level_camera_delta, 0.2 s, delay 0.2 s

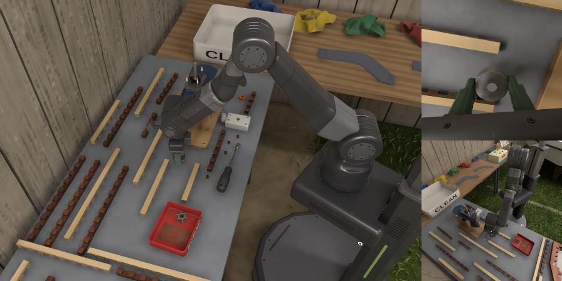R -108 1063 882, 0 100 0, 1 0 100, 45. Base. Camera 1115, 0 74 67, 100 0 0

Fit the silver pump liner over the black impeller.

R501400507500511499494
